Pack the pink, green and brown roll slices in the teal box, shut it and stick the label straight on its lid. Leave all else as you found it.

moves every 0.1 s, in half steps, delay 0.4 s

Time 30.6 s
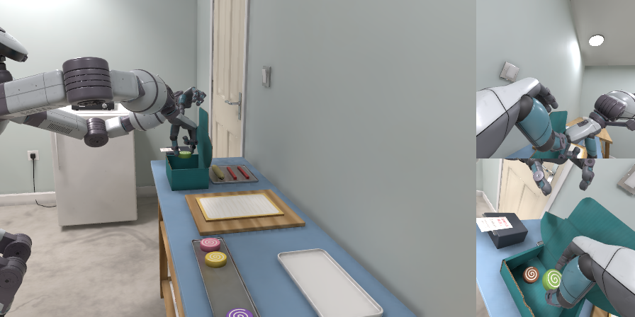C516 R445605642500600499574500568032t521522654i521593655m509554591e399527514 L445564679504537407428565523063t521484653i530401655m506400654e323607729

R513582499
R509570498
R504550501
R500536500
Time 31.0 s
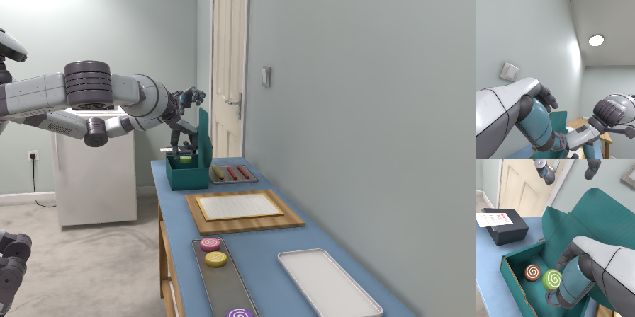C516 R446612643500600500573500568032t521522654i521593655m509554591e400530514 L445564679505537407428565523063t521484653i530401655m506400654e323607729

R500530500
R500524500
R500516502
R499510504
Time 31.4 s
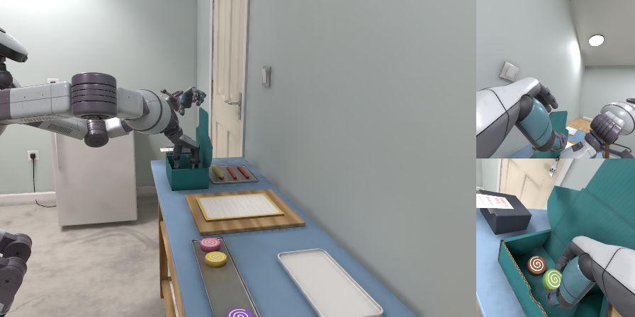C516 R447626642500600500573500568032t521522654i521593655m509554591e402537516 L445564679504537407428565523063t521484653i530401655m506400654e323607729

hold
hold
hold
R500498498i500499500
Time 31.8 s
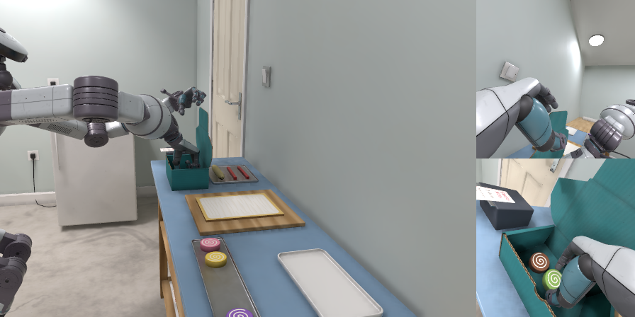C516 R447631643500600500573500568032t521522654i521593655m509554591e402539517 L445564679504537407428565523063t521484653i530401655m506400654e323607729

Rt500501500i500499500
R500498500t500499500i500501500
R500496500
R500490500t500498500i500502500
R500480500t500498500i500502500
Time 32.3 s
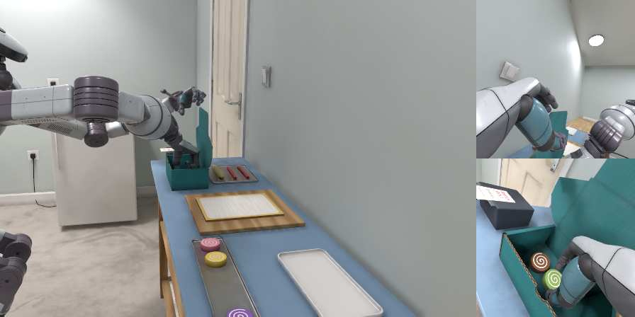C516 R447631643500600500573500568032t521522654i521593655m509554591e403540517 L445564679504537407428565523063t521484653i530401655m506400654e323607729

R498456500t500495500i500505500e495484493
R496430499t500492500i500508500m500500501e492474490
R495408497t500494500i500506500e487456485
R491402494m500500501e485452484
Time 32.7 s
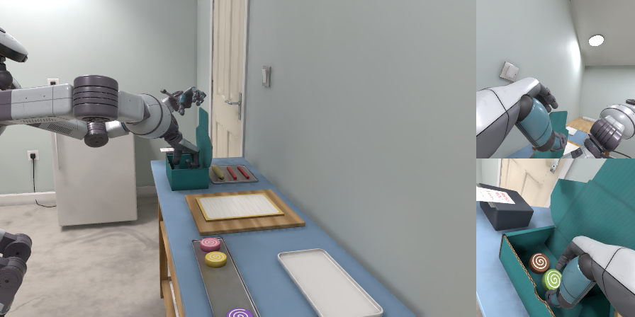C516 R447629643500600500573500568034t521520654i521595655m509554591e402539517 L445564679504537407428565523063t521484653i530401655m506400654e323607729

R495410478500504500500e481458473
R499434457500510502500e479472458
R508460430500514502500e474484441
R512480410500518500500e471496430
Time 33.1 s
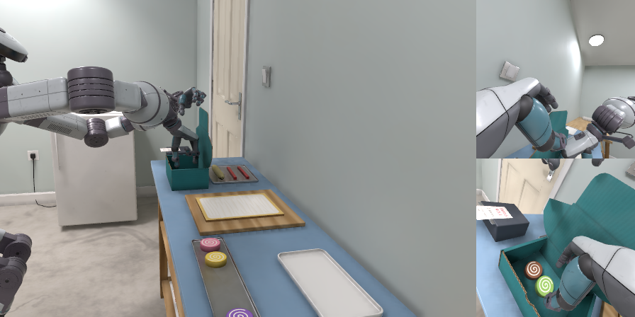C516 R447613642501600500574500568045t521514654i521602655m509554592e401533515 L445564679504537407428565523063t521484653i530401655m506400654e323607729

R513496394500522500500e467508421
R514502390500524500500e463514418
R518504391500524502500e462512424
R520508392498524502500e462516430
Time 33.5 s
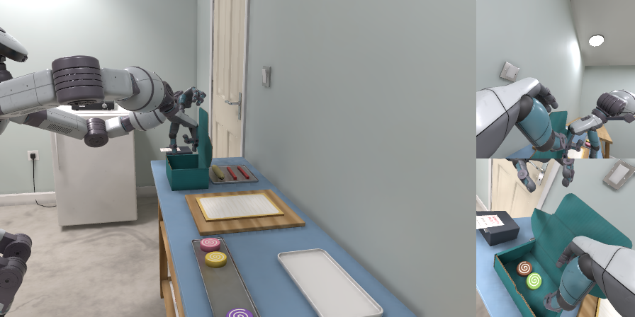C516 R447601631500600500579500562045t521513654i521602655m509554592e396526506 L445564679505537407428565523063t521484653i530401655m506400654e323607729

R524508393498524500500e462518434
R526508393498524500500e460522434
R528508394500524500500
R530510392500526502500
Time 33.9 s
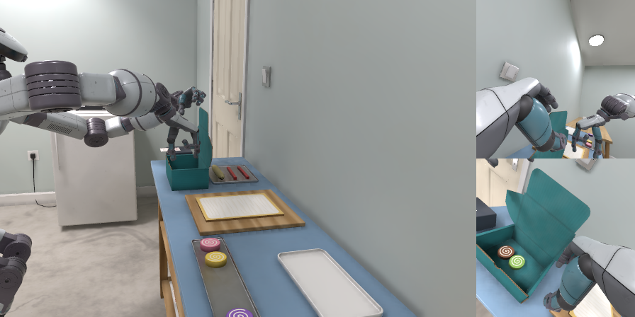C516 R450601607500600501588500547045t521513654i521602655m509554592e388529488 L445564679505537407428565523063t521484653i530401655m506400654e323607729

R532510394498526502500
R532510394498526500500
R534510395498526500500e463526455
R534510395498526500500
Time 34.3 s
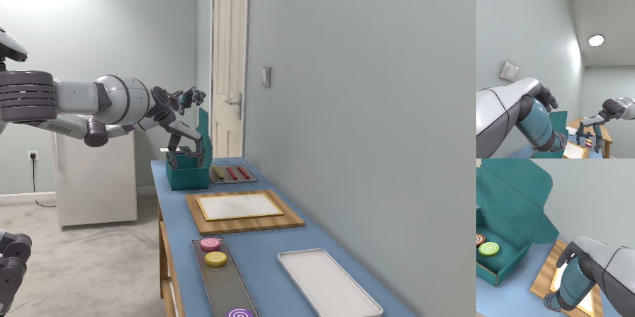C516 R456603584500600501595500530045t521513654i521602655m509554592e379534474 L445564679505537407428565523063t521484653i530401655m506400654e323607729

R534512393498526500500
R534510395500526500500
R532510394500526500500
R532510394498526500500
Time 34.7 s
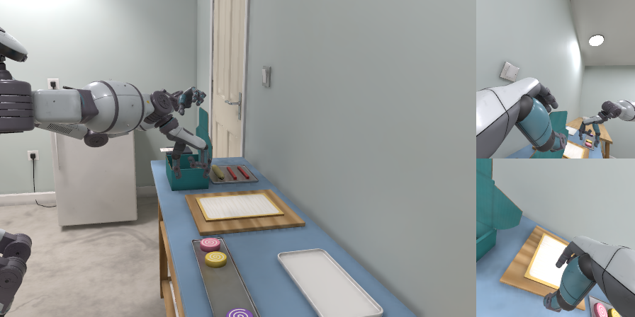C516 R463605561500600500599500511045t521513654i521602655m509554592e371538464 L445564679505537407428565523063t521484653i530401655m506400654e323607729

R534510395498526500500e478522479
R534510395498526500500
R532512392498526500500
R534510395498526500500
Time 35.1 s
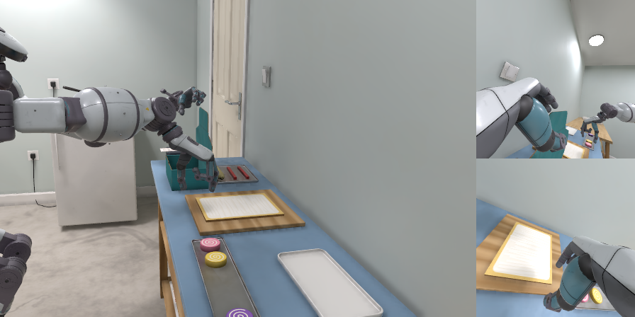C516 R470607538500600501600500491045t521513654i521602655m509554592e364542457 L445564679505537407428565523063t521484653i530401655m506400654e323607729

R534510395498526500500
R532508403498524498500
R518506438498514498500
hold
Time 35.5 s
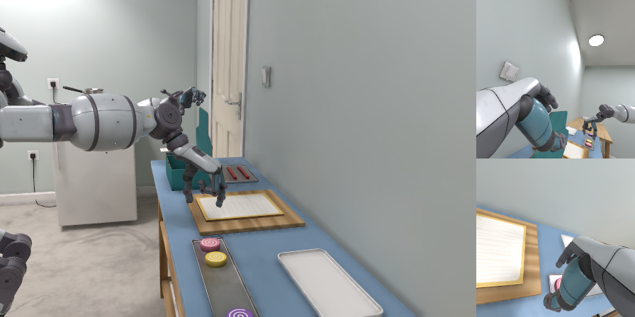C516 R477609515499600500596501472045t521513654i521602655m509554592e359546453 L445564679505537407428565523063t521484653i530401655m506400654e323607729

hold
R501498504500500500500
hold
hold
